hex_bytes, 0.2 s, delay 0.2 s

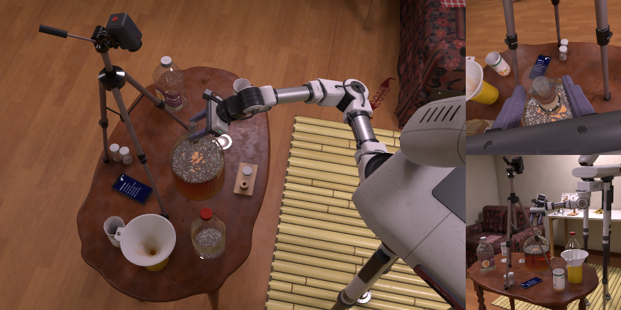R -119 1301 861, -77 64 -2, -3 -1 100, 53. Base. Camera 1639, 0 86 51, 100 0 0

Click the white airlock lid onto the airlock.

7F480779380080080085C800800800
